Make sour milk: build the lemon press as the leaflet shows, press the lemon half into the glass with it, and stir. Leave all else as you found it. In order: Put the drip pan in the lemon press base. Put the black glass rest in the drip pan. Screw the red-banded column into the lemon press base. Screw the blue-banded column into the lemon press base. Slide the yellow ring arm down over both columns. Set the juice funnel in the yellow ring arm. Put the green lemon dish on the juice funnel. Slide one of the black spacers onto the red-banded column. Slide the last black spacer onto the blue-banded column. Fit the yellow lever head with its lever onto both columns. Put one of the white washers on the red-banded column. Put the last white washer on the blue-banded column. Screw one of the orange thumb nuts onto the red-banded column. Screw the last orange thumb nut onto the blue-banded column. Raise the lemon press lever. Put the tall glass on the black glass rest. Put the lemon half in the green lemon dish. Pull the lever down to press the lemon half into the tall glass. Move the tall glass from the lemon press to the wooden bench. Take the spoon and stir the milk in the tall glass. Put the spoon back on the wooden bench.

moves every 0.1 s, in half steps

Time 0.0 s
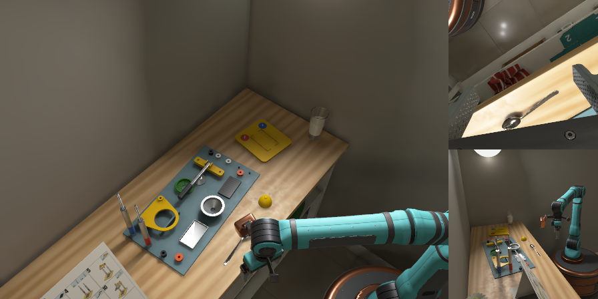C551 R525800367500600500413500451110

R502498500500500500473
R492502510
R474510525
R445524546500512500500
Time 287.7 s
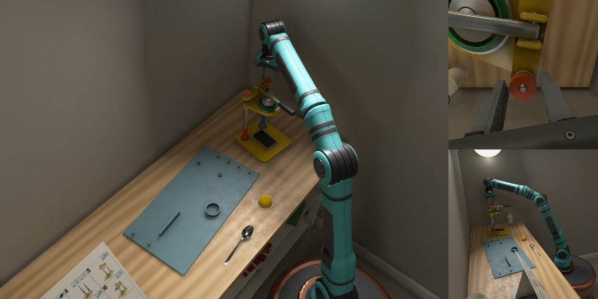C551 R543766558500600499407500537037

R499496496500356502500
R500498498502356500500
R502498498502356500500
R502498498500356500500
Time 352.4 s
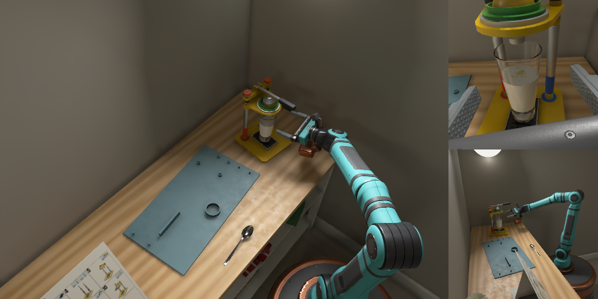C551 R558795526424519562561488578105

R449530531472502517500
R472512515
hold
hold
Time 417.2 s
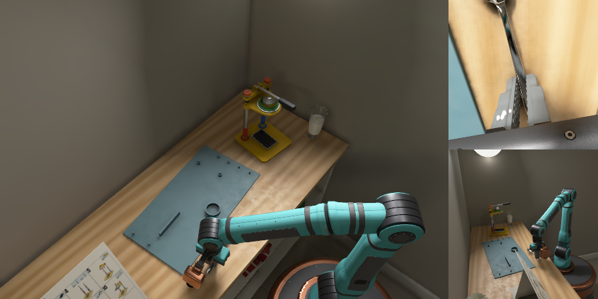C551 R486837389500600500588500452009

R515438514503508504500
R530436533505520507500
R556436563509540515500
R579438590512554520500
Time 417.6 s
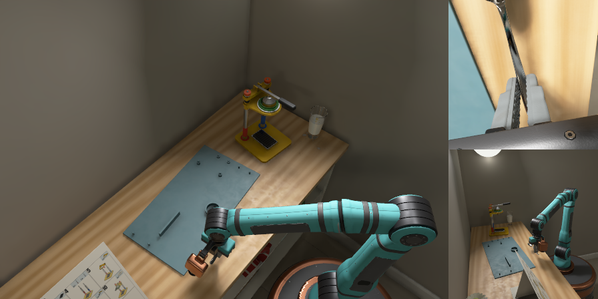C551 R492827396495600503580505440009

R596440609513564526500
R604442618511566529500
R608442621509564529500
R608442621507562529500
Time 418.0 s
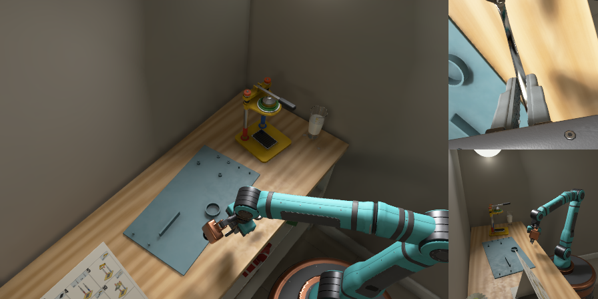C551 R508818415482598511551519416009

R606446620507562527500
R604446618505560528500
R601450614504558526500
R598450611502554526500
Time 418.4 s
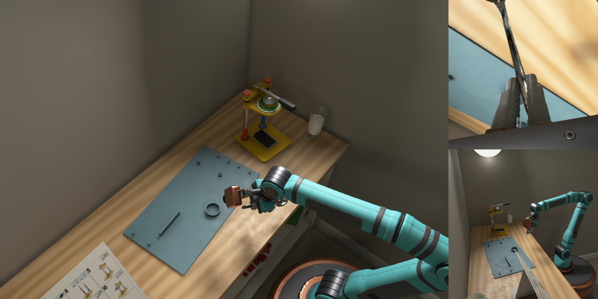C551 R525809435472594520516526405009

R596454607502552524500
R593454606502552524500
R591456606502550522500
R591454606502550522500
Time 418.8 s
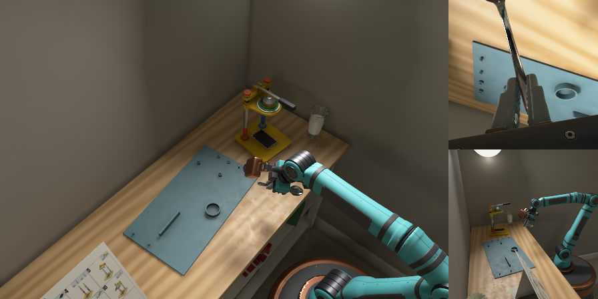C551 R540801452466589529485525405009

R591454606502550522500
R594454608502550524500
R596452611502552524500
R601452616502554526500
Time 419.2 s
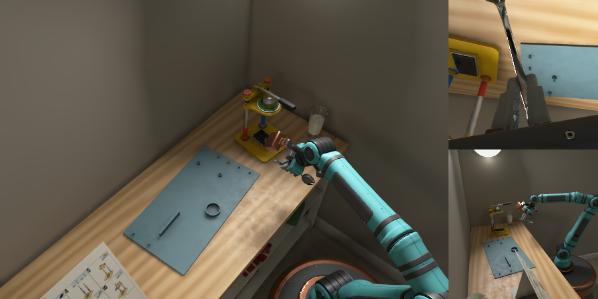C551 R556794470463584539455521413009

R606448622503556528500
R609446625503556530500
R611446627503556532500
R611446627504556534500
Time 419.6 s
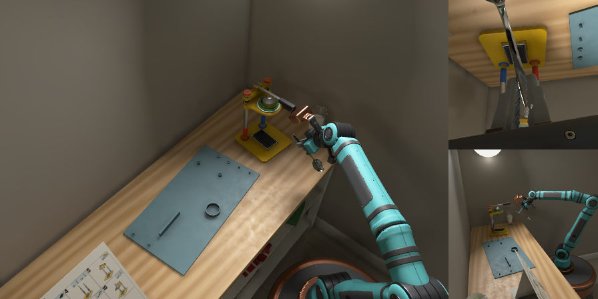C551 R573785491463577552427510432009

R608446621504554534500
R593452606505544528500
R575464582
R550476552
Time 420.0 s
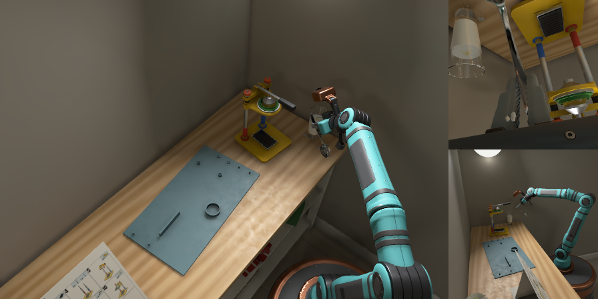C551 R588778508465571561413499451009

R527486528502504500500
hold
hold
hold
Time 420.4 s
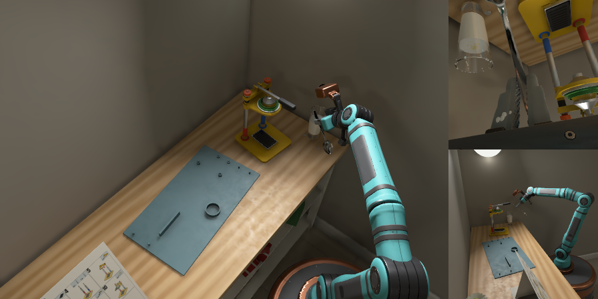C551 R590777510466571562413500451009

hold
hold
R500498498
hold
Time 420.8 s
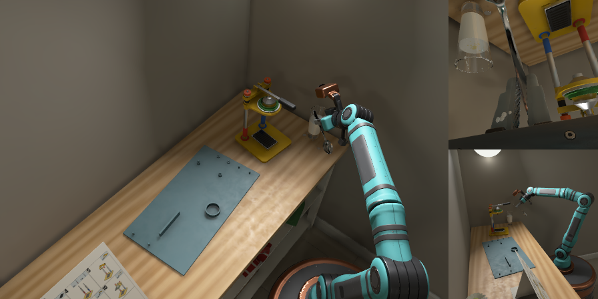C551 R590777510466571562413500451009

hold
R501484520511500506500
R504466546525500514500
R508440582541500523500
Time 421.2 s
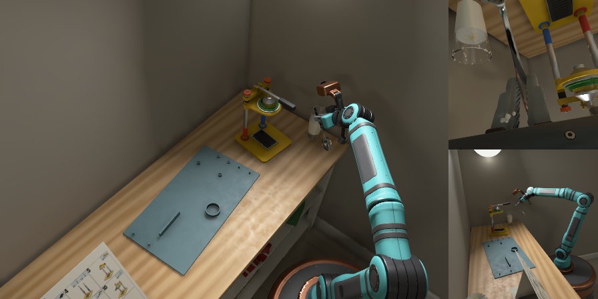C551 R590774515463564567413500451009

R512422605552500530500
R522416616556500533500
R530422615556500533500
R539436605554502531500
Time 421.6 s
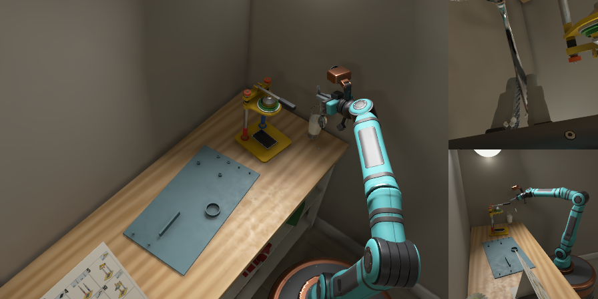C551 R593762534453534582413499450009

R544460592553502527500
R546480579551502526500
R540510554540502519500
R528534532527502514500
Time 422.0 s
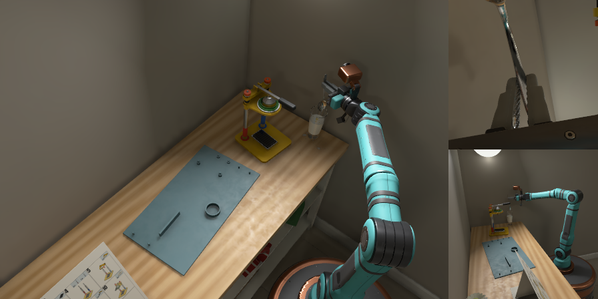C551 R599760546451505587413500451009

R512554510
R504564501
R500580498
R500594498
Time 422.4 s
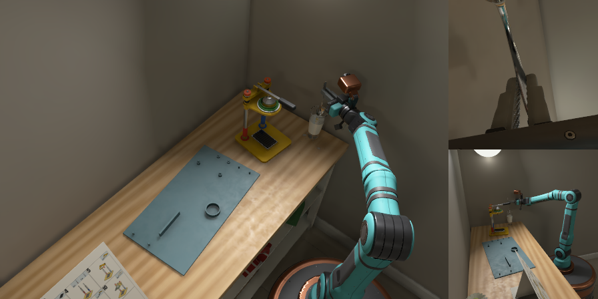C551 R601771547451500587413500451009

R500604498
R500608498
R499596496
R499580496
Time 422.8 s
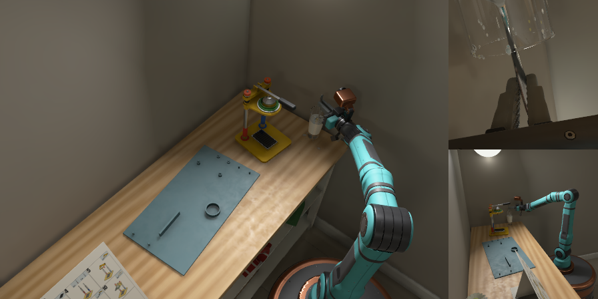C551 R601789547451500587413500451009

R500550498
hold
hold
hold
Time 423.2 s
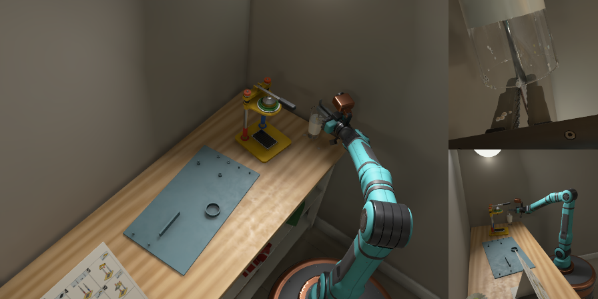C551 R601794547451501587413500451009

hold
hold
hold
hold
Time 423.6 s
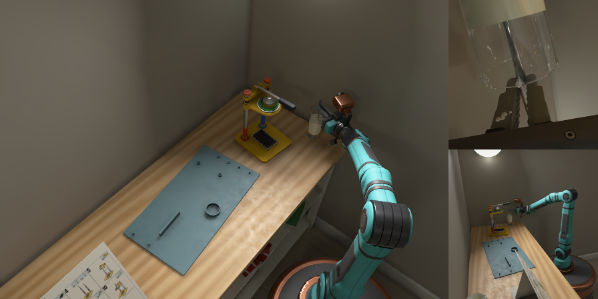C551 R601794547451501587413500451009

R501496496
R506496497
R505498503
R500498512
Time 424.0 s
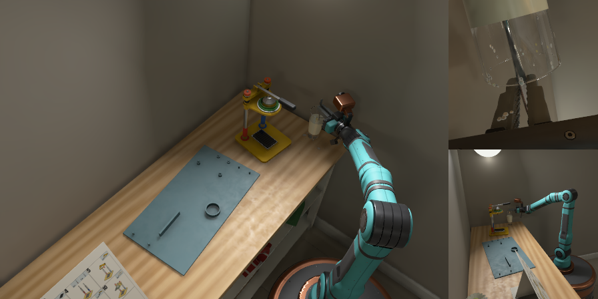C551 R601794548451501587413500451009

R492498514
R485496507
R483496495
R487496484
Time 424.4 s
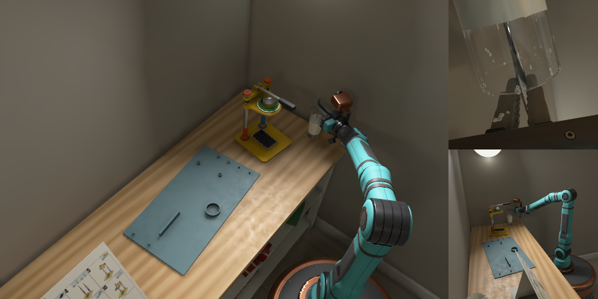C551 R599794549451501587413500451009

R496496476
R506496475
R515498479
R518498487
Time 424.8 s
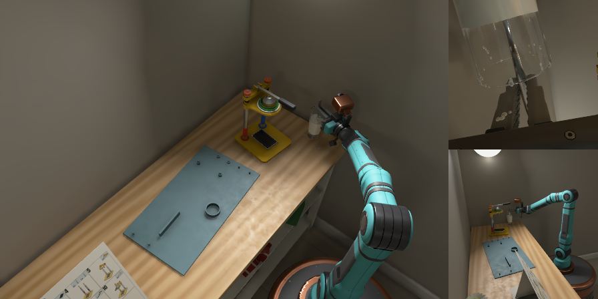C551 R600794546451501587413500451009

R518498499
R512496510
R501496518
R493498519502500500500
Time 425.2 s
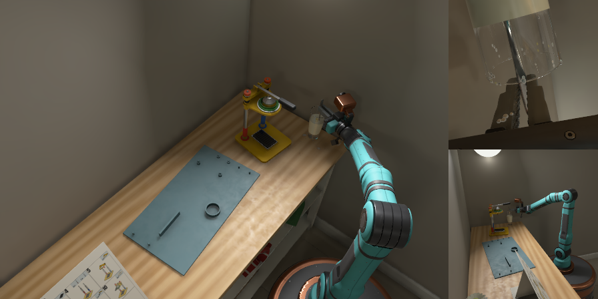C551 R602793548451501587413500451010

R484498515
R481498507
R483496497
R487496486
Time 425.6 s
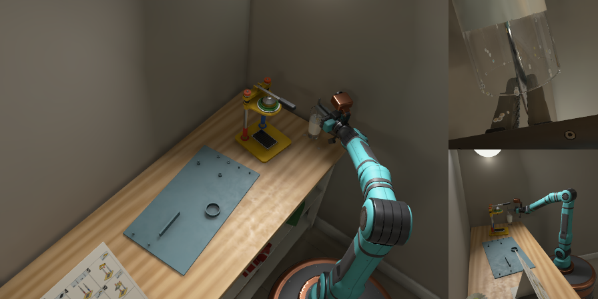C551 R599794549451500587413500451010

R496496476
R506496475
R514498477
R518498487
